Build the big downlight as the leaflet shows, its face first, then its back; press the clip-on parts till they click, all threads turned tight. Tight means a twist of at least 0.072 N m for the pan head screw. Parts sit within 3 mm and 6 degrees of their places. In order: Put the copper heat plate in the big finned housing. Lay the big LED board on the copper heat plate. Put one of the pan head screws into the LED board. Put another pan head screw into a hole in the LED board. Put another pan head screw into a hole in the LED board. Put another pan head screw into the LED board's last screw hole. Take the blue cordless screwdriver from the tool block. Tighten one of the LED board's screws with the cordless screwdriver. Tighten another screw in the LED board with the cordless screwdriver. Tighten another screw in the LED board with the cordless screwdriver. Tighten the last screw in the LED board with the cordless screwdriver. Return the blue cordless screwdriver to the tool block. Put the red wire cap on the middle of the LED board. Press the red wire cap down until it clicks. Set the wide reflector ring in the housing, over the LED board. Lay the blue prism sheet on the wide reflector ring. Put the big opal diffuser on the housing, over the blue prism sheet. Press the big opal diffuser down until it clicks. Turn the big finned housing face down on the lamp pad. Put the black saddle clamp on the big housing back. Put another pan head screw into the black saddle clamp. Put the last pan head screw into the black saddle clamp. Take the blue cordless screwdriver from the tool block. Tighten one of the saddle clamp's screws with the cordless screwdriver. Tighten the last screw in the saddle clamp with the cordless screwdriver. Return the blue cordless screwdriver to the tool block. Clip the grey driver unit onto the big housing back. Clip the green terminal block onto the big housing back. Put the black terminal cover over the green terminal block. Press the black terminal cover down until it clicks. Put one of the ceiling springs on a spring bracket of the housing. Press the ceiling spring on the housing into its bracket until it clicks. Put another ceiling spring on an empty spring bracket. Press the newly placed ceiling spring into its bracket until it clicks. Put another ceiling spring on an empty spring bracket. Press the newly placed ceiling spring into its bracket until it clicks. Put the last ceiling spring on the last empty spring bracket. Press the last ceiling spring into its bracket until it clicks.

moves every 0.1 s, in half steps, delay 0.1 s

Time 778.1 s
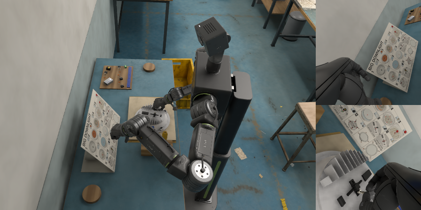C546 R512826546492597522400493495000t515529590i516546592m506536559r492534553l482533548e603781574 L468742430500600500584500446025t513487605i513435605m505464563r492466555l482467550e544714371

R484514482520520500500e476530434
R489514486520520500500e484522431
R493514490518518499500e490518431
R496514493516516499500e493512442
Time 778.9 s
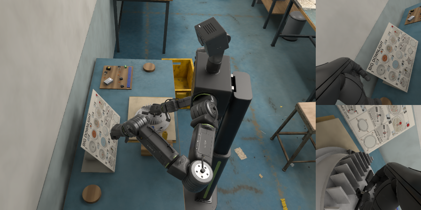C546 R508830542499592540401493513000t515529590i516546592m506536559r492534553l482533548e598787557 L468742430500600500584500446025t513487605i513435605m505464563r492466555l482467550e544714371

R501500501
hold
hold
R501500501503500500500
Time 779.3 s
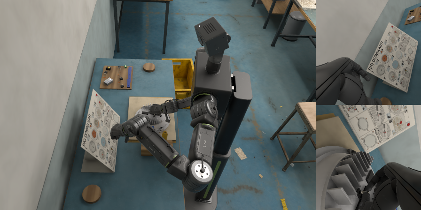C546 R508830542499591541401493514000t515529590i516546592m506536559r492534553l482533548e598787557 L468742430500600500584500446025t513487605i513435605m505464563r492466555l482467550e544714371

R501502501506500500500
R501502501511502497500
R500502500514502497500
R501502499518502496500
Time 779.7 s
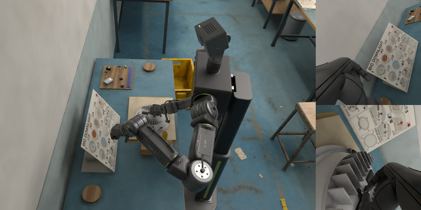C546 R508831542500589545401493514000t516529590i516546592m506536559r492534553l482533548e597787555 L468742430500600500584500446025t513487605i513435605m505464563r492466555l482467550e544714371

R501504499520502497500
R500504500520502497500
R500504500517502497500e493502470
R500502500514502497500
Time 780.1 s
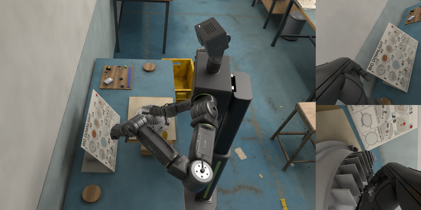C546 R508831542502584555401494514000t516529590i516546592m506536559r492534553l482533548e595788552 L468742430500600500584500446025t513487605i513435605m505464563r492466555l482467550e544714371

R503502500510502499500e504498467
hold
R501500501503500500500
hold
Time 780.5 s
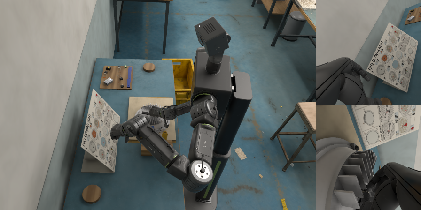C546 R508831542504580559401494515000t516529590i516546592m506536559r492534553l482533548e596788548 L468742430500600500584500446025t513487605i513435605m505464563r492466555l482467550e544714371

R501498501
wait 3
R501500501
hold
R501502501
hold
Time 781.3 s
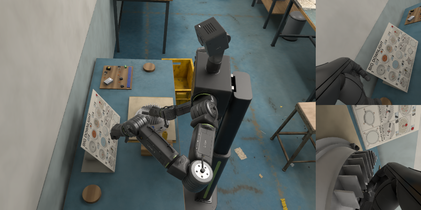C546 R508831542504580560401494515000t516529590i516546592m506536559r492534553l482533548e596788548 L468742430500600500584500446025t513487605i513435605m505464563r492466555l482467550e544714371

R503502503
R503502503
hold
R501502501
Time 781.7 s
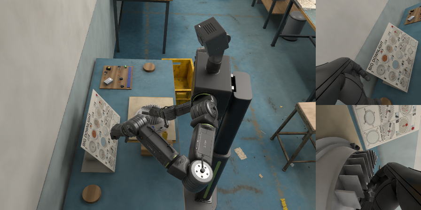C546 R508832542504580560401494515000t516529590i516546592m506536559r492534553l482533548e596788548 L468742430500600500584500446025t513487605i513435605m505464563r492466555l482467550e544714371

R501502501
hold
hold
hold
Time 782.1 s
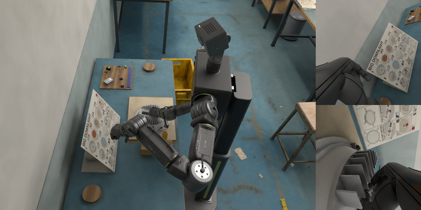C546 R508832542504580560401494515000t516529590i516546592m506536559r492534553l482533548e596788548 L468742430500600500584500446025t513487605i513435605m505464563r492466555l482467550e544714371

hold
R501502501
hold
R501502501
R501502501
hold
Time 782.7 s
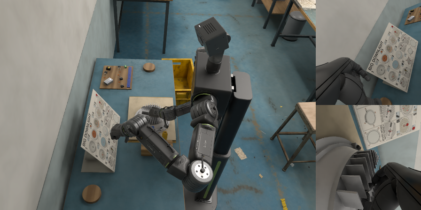C546 R508833542504580560401494515000t516529590i516546592m506536559r492534553l482533548e595788548 L468742430500600500584500446025t513487605i513435605m505464563r492466555l482467550e544714371

hold
Rt500501500i500499500
hold
Rt500499500i500501500
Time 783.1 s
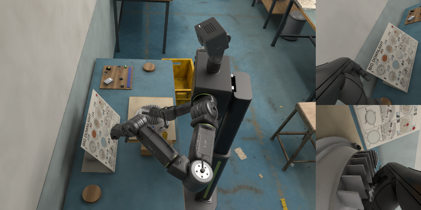C546 R508833542504580560401494515000t516529590i515546592m506536559r492534553l482533548e595788548 L468742430500600500584500446025t513487605i513435605m505464563r492466555l482467550e544714371

Rt500498500i500502500
Rt500497500i500503500
Rt500496500i499506500m500500501r500500501l500500501
Rt499498500m500500502
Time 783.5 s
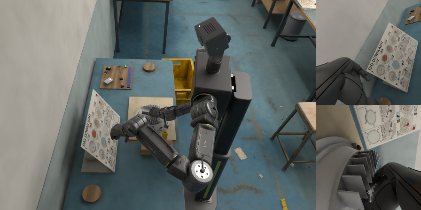C546 R508833542504580560401494515004t516526590i515549592m506536559r492534553l482533548e595788548 L468742430500600500584500446025t513487605i513435605m505464563r492466555l482467550e544714371

Rt499500500r500500502
Rm500500502l500500501
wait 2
R503498500
R503494500
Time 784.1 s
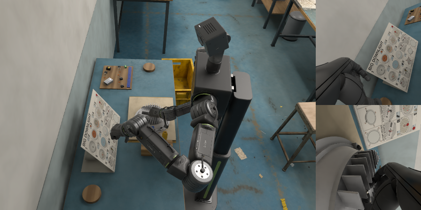C546 R508833542504580560401494515006t515526590i515553592m506536562r492534555l482533550e595788548 L468742430500600500584500446025t513487605i513435605m505464563r492466555l482467550e544714371

R503490500
R503486503
R503484503490500501500
R501482504480500503500
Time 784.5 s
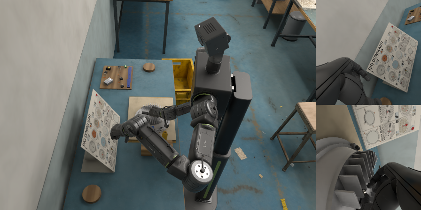C546 R508831542504581559401494515006t515526590i515553592m506536562r492534555l482533550e596787548 L468742430500600500584500446025t513487605i513435605m505464563r492466555l482467550e544714371

R501482504470498504500
R501482504466498506500
R501484504465498504500
R503486506465498504500
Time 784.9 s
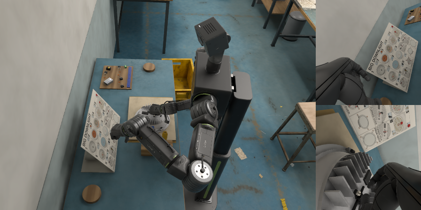C546 R508828542501590543401494515006t515526590i515553592m506536562r492534555l482533550e599786551 L468742430500600500584500446025t513487605i513435605m505464563r492466555l482467550e544714371

R503488503466498506500
R501490504469498506500
R503492503475498506500e509494534
R501494504479498504500e503496537
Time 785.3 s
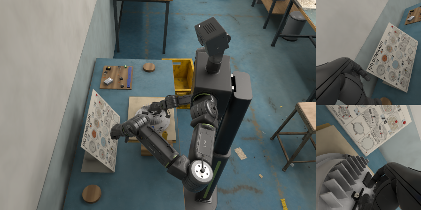C546 R508827542498597526401494515006t515526590i515553592m506536562r492534555l482533550e602785556 L468742430500600500584500446025t513487605i513435605m505464563r492466555l482467550e544714371

hold
R501498501493500501500
hold
hold
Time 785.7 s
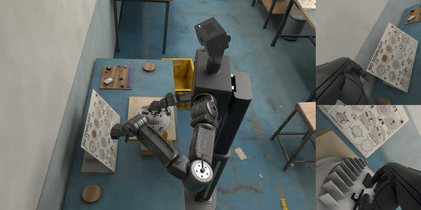C546 R507826542497598520401494515006t515526590i515553592m506536562r492534555l482533550e602785559 L468742430500600500584500446025t513487605i513435605m505464563r492466555l482467550e544714371

hold
R503500503
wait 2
R501502504
hold
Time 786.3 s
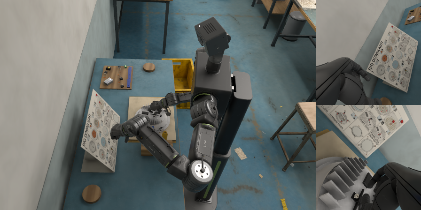C546 R508827542497598520401494515006t515526590i515553592m506536562r492534555l482533550e602785559 L468742430500600500584500446025t513487605i513435605m505464563r492466555l482467550e544714371

R501502504
hold
R503500503
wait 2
R501494501 L492508511
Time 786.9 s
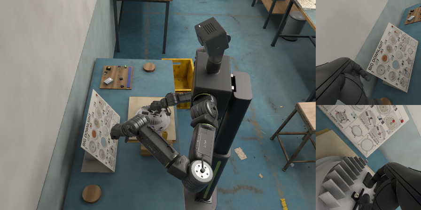C546 R508827542497598520401494515006t515526590i515553592m506536562r492534555l482533550e602785559 L468742430500600500584500446025t513487605i513435605m505464563r492466555l482467550e544714371

R501486501 L477518523500502500500
R501474501 L458530540500504500500
R501462507 L444542551500504500500
R493448530496494499500 L434548561499506501500
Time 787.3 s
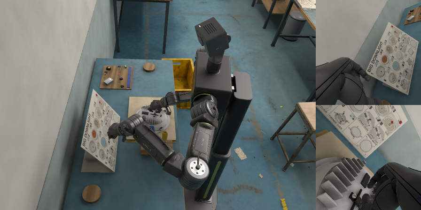C546 R508823542497598520401494515006t515526590i515553592m506536562r492534555l482533550e602785559 L462746435501600500583499444025t513487605i513435605m505464563r492466555l482467550e537709373

R485434558493486499500e479496569 L428554564500506503500
R476422583490480499500e468488603 L425556569500506503500
R472414596489476497500 L425556569501506501500
R470408603489474497500 L431552567501506501500
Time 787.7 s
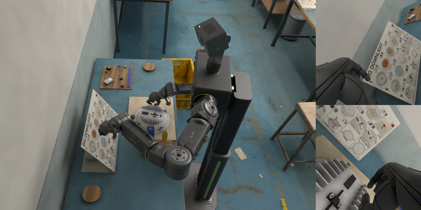C546 R504812554496599515400495506006t515526590i515553592m506536562r492534555l482533550e598783573 L450756445501600499581499441025t513487605i513435605m505464563r492466555l482467550e521702380

R470406603490474496500 L438548557
R470404603490474496500e452426650 L453536544501504504500
R472404602490474496500e452388670 L466526531
R470404603489474494500e459354671 L482512518
